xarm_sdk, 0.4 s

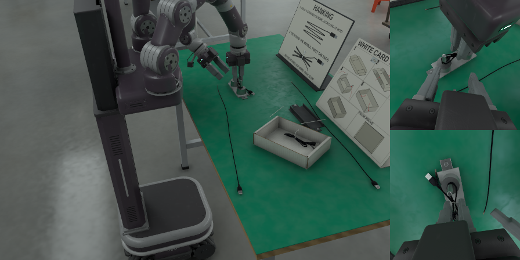R 419 46 59, -1 0 -100, -100 3 1, 17. L 366 97 70, 55 -49 -68, -66 -75 0, 60. Base. Camera -77 -1397 838, 16 81 -56, 97 -24 -7
right.set_servo_cartesian([419.2, 45.9, 59.3, 179.6, 0.2, -91.8])
right.set_gripper_position(155)
left.set_servo_cartesian([365.9, 97.0, 70.4, -179.9, -47.4, -41.4])
left.set_gripper_position(543)
base.move(0.0, 0.0, 0.0)

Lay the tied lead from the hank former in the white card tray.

right.set_servo_cartesian([419.0, 46.5, 58.5, 179.7, 0.2, -91.7])
right.set_gripper_position(308)
left.set_servo_cartesian([366.0, 97.0, 70.3, -179.9, -47.4, -41.4])
base.move(-0.2, 0.0, 0.0)
